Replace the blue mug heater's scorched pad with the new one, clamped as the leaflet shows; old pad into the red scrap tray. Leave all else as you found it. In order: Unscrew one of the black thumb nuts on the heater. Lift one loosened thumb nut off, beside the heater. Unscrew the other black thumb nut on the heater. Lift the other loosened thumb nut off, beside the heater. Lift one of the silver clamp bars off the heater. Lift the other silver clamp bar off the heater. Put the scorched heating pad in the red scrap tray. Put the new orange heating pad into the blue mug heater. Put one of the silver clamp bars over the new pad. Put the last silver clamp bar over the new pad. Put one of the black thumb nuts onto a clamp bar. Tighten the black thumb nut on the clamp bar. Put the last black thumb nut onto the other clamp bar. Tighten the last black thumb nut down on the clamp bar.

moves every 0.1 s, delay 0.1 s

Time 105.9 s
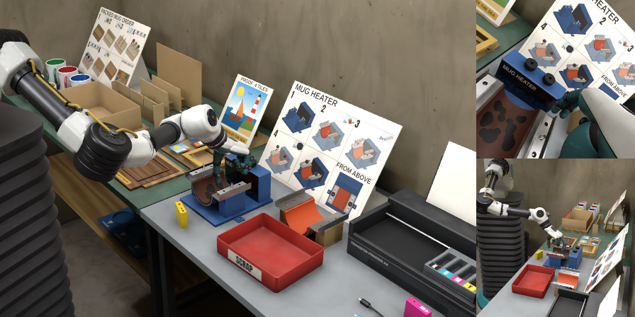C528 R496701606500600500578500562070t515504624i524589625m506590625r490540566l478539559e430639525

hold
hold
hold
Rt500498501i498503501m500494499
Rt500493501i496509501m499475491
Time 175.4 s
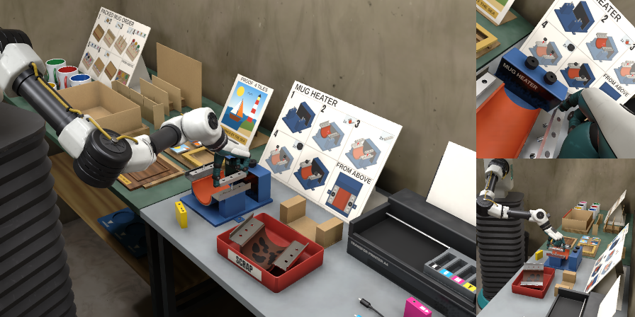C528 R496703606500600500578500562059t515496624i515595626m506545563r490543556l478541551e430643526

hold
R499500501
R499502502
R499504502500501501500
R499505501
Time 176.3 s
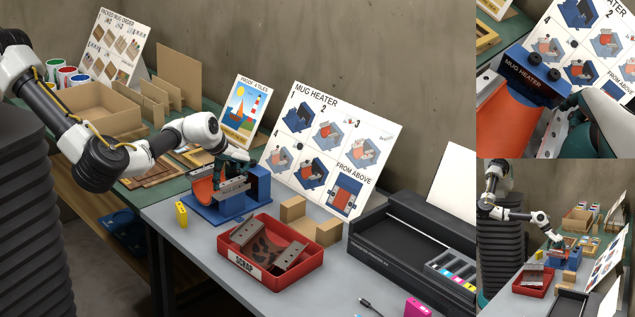C528 R496706607499600499579501562059t515497624i515596626m506545563r490543556l478541551e428648528

hold
hold
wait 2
R500499501
hold
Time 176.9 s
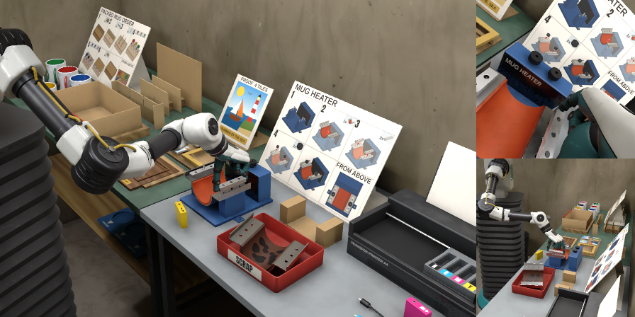C528 R496707607499600499579501562059t515497624i515596625m506545563r490543556l478541551e428649528

hold
hold
R499502501
R499507501
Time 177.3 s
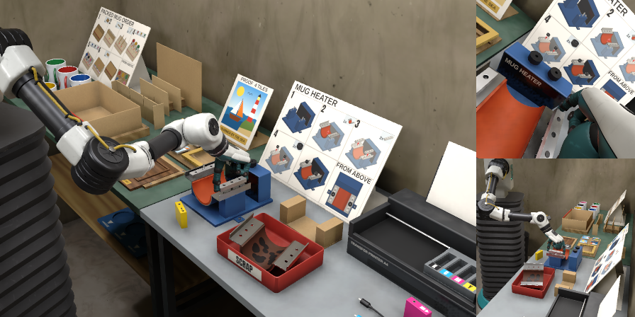C528 R496707607499600499579501562059t515497624i515596625m506545563r490543556l478541551e427649529

R498510501
R499508501
R499505500
hold
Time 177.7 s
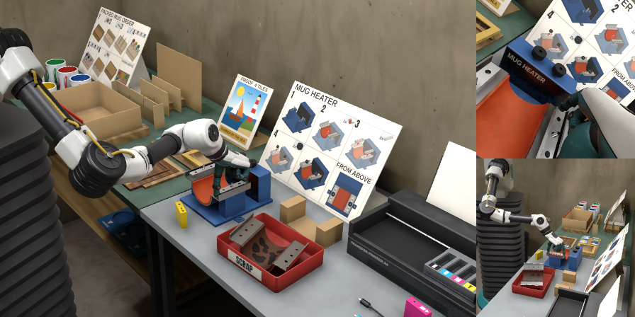C528 R496711607499600499579501562059t515497624i515596625m506545563r490543556l478541551e425653531

hold
Rt501519501i501481501
Rt500506501i500493501
Rt500499500i500501500
R500498501t500497500i500503500
Rt500495500i500505500
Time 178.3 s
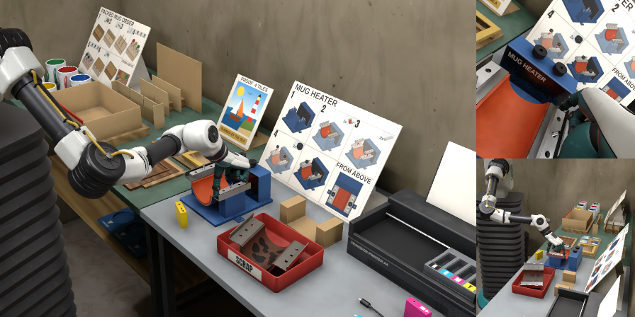C528 R496711607499600499579501562062t515495624i514597625m506545563r490543556l478541551e425653531

R499498501t500492498i500508498m500499505r500498504l500500503
Rt500494499m500499506r500499504l500499503
Rt500497499i501504499m500500506r500498507l501498506
Ri501501500m500500506r500500504
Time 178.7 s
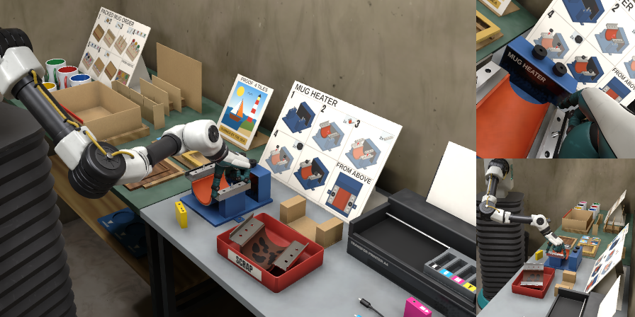C528 R496711607499600499579501562073t515487623i514605624m506544568r490542559l478541554e425653531

Rm500500505r500500504l500500503
Rm500499504r500500502l500500502
Rr500500502l500500502
hold
Rr500499501
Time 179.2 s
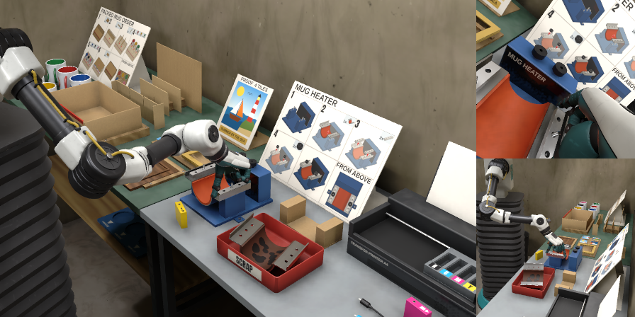C528 R496711607499600499579501562072t515487623i515606624m506543574r490541565l478539559e425653531

Rr500499501
R499498500
hold
R499498501
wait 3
R499489500
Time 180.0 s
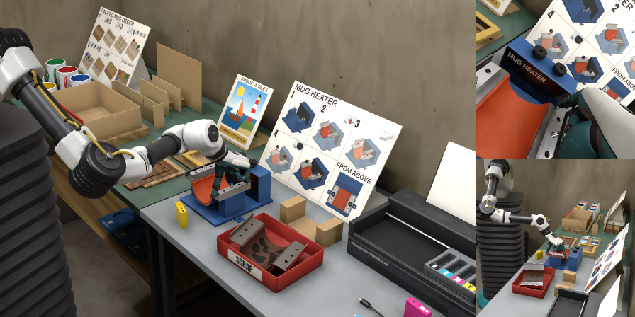C528 R496711607499600499579501562072t515487623i515606624m506543574r490540566l479539559e425653531

R499479500
R500475501
R499479501
R499487501
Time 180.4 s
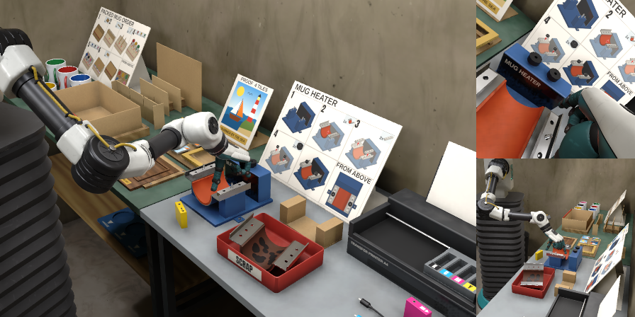C528 R496705607499600499579501562072t515487623i515606624m506543574r490540566l479539559e428647528

hold
hold
hold
Ri501500500m500500504
Ri504500500m499505522
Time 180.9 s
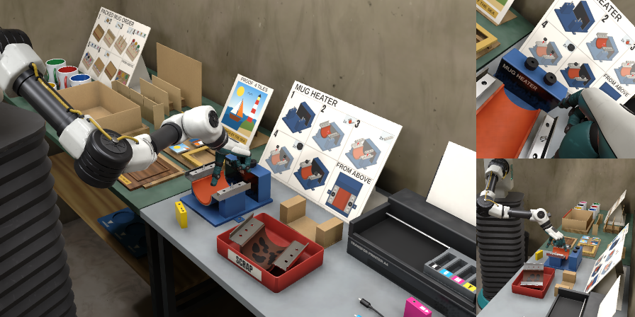C528 R496702607499600499579501562072t515487623i515606624m506543574r490540566l479539559e430644527

Ri507500500m499527543
Ri507502500m500552545
Rm501556528
Rm501536508
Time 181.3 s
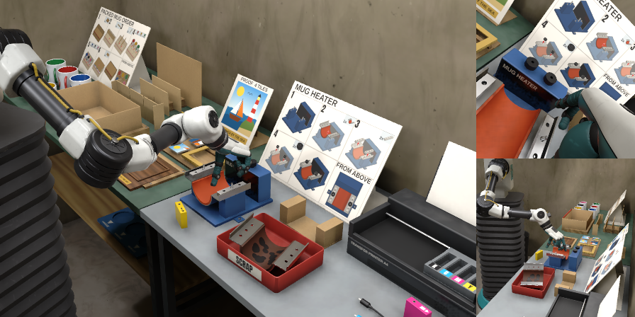C528 R496702607499600499579501562089t515487623i522603625m505579623r490540566l479539559e430644527

Rm501518500
hold
R499496502500498500500t500508501i500494501m500493500
R503488507500493500500t500517501i500488501m500488500
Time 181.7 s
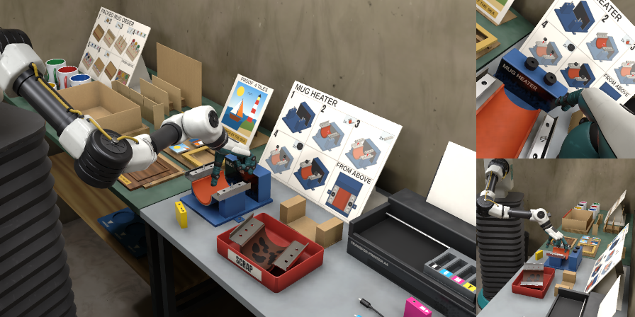C528 R496702607499600499579501562096t515488623i524605624m506606625r490540566l479539559e430644527

R509482515500487500500t500516501i500488500m500488500
R515485524500484499500t500513500i500493499m500488500
R518493532500483500500t500514500i500492499m500488500
R521499538500482500500t500514500i500488500m500488500
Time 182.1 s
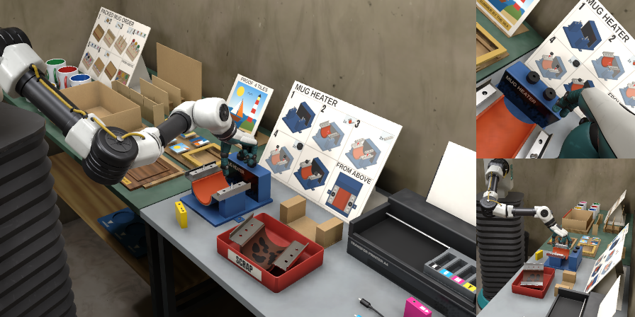C528 R501697613500600499566501575069t515506624i523592625m506589625r490540566l479539559e433645532

R523499542501481500500t500506500i500488500m500488500
R520501538501482499500t500503500i500488500m500495500
R514505528500485499500t500502500i500495500m500495500
R507506515500490499500i500496500m500497500
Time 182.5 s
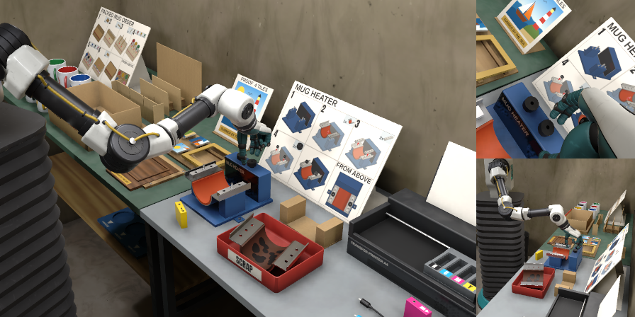C528 R510698629499600500546500589046t515516624i523577625m506577625r490540566l479539559e435655558

Rt500499500i500499500m500499500
R499498500500499499500t500505499i500496499m500497499
Rt500502500i500499500m500499500
Rt501508499i500496499m500496499r500500499l500500499
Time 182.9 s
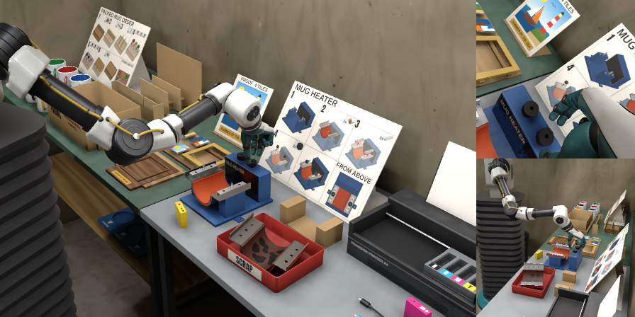C528 R511700631499600500540500592040t515519624i523573625m506574625r490540566l479539559e436655566

R499498500t500499500i500501500m500501500r500500501l500499500
Rm500501500
R498501499r500500501
R497505499t500499501l501500500
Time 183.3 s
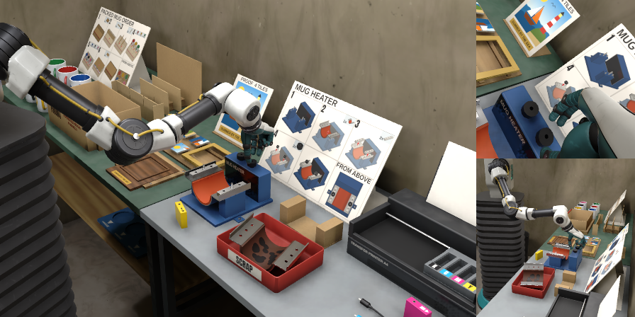C528 R511700631500600500540500592039t515520624i523574625m506574625r490540566l478539559e436655566

R497509499
R498509499
R498507499
R498503500
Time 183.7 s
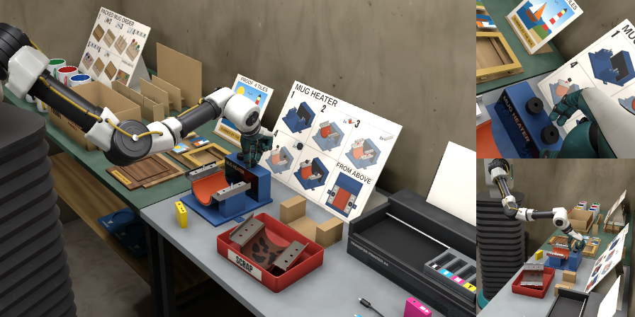C528 R511704631500600500540500592040t515520625i523574625m506574625r490540566l479539559e435656566

hold
hold
Rt500512500i500490501m500489501
hold
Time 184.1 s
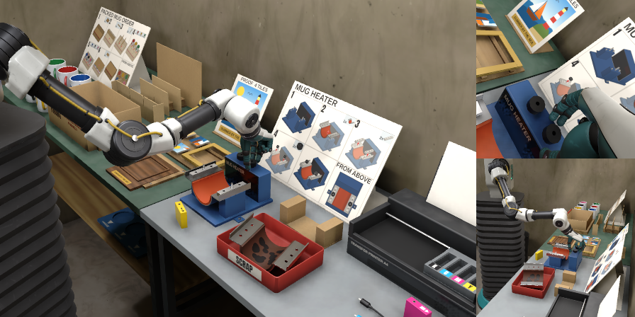C528 R511704631500600500540500592039t515520625i523574625m506574625r490540566l479539559e435656566

Rt500506500i500489500m500489500
Rt500501499i500498499m500499499
Rt501509497i500497498m500497497r500500499
Rt502519494i499495498m500494497r500500497l500500498
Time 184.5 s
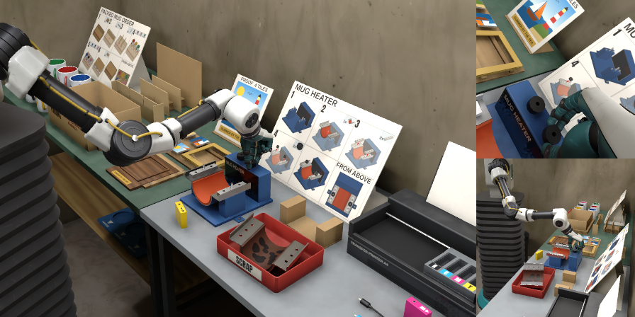C528 R511704631500600500540500592023t515527625i524564625m506565626r490540566l479539559e435656566

Rt502522493i499491498m500491497
Rt501517495i499492498m500492497r500500497l501500497
Rt501515496m499491497r500500497
Rr500500497l501501497
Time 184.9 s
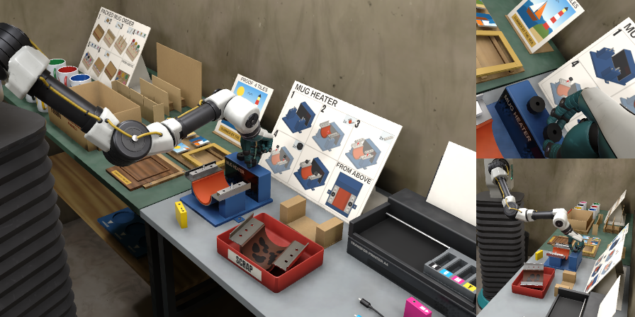C528 R511704631500600500540500592019t515531624i524565625m507566625r490540563l479539557e435656566

Rt501515495r500500497
hold
Rt501516495r500500497l500500498
hold
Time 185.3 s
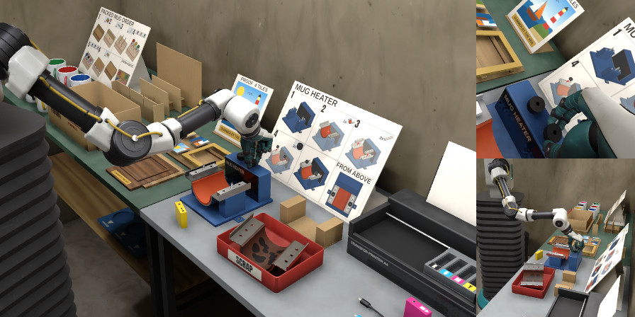C528 R511704631500600500540500592019t515530624i524564625m506565625r490540560l479540554e435656566

hold
Rr500501498l500501499
R498497499
hold
Rr499501499l500501499
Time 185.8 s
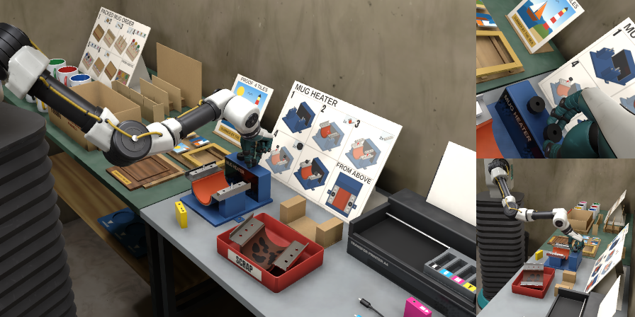C528 R510704631500600500540500592019t515530624i524564625m506565625r491541557l479541552e435656566

hold
hold
R497489498500492500500r500502499
R495482494500485500500
R491484485500480499500
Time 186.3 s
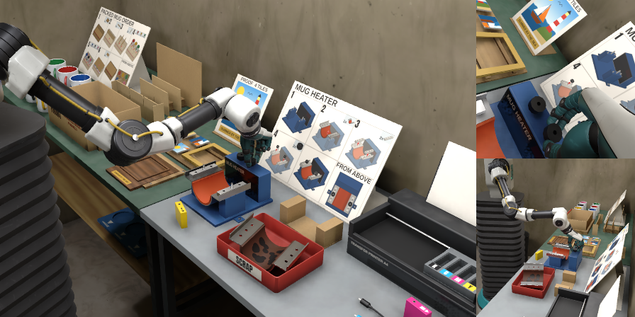C528 R510702631500600500534500594019t515530624i524564625m506565625r490542556l478541551e435655566

R486493478500479500500t501518494i498491497m500490496
R484497473500479500500
R483497472501479500500
R483498472500479500500t502519494
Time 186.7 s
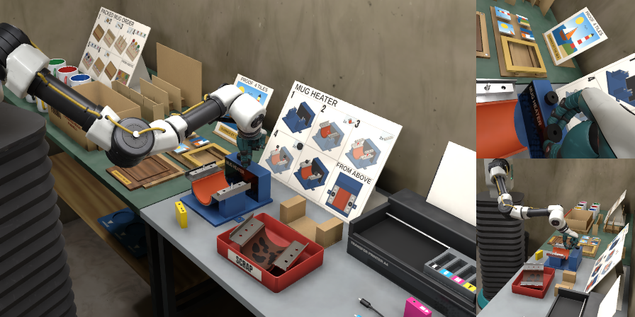C528 R505700622501600500506500600019t515530624i523564625m506565625r490543556l478541551e438651557

R483498473500479501500
R483498473500479501500
R484499474500480501500
R487503480500482501500
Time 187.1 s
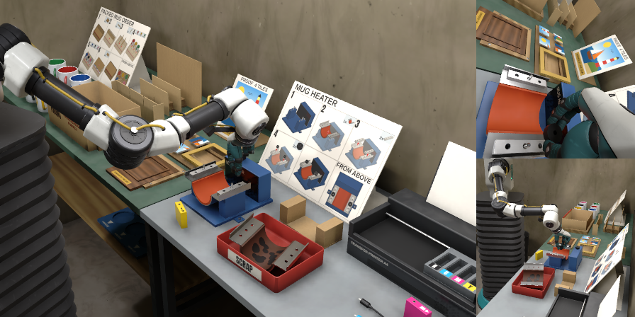C528 R499700611500600500476500597019t515530624i523564625m506565625r490543556l478541551e440645547

R492507488500485501500
R495506495500491500500t501512496i499494498m500493497
hold
hold
